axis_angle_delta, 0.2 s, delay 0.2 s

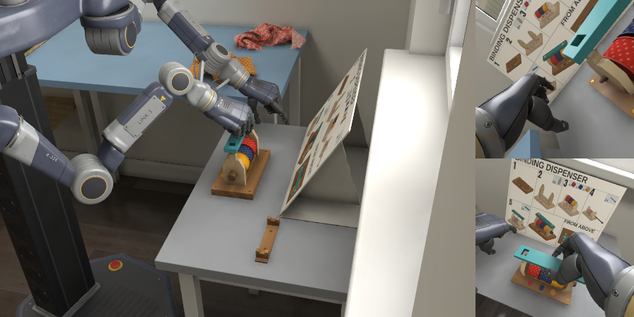R 387 289 144, -11 39 -92, 96 27 0, 17, tips 15 23 125, 15 66 126, 6 45 62, -10 43 56, -22 42 51. L 378 477 66, 21 22 -95, -97 -4 -22, 55, tips 15 1 124, 15 -95 126, 6 -43 74, -10 -41 66, -21 -39 60. Base. Camera 1034 -723 895, -45 69 -57, 86 51 -5

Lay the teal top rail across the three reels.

right position: 0.1 -0.2 -0.3; rotation: 0.90 0.37 -0.22 1.9; gripper: 0.2; thumb: 0.0 0.9 -0.1; index: 0.1 -0.8 -0.2; middle: 0.0 0.0 0.0; ring: 0.0 0.0 0.1; little: 0.0 0.0 0.0
left position: 0.0 0.0 0.0; rotation: -0.76 0.50 -0.42 0.1; gripper: 5.5; thumb: 0.0 0.0 0.0; index: 0.0 0.0 0.0; middle: 0.0 0.0 0.0; ring: 0.0 0.0 0.0; little: 0.0 0.0 -0.1
base: 0.0 0.0 0.0
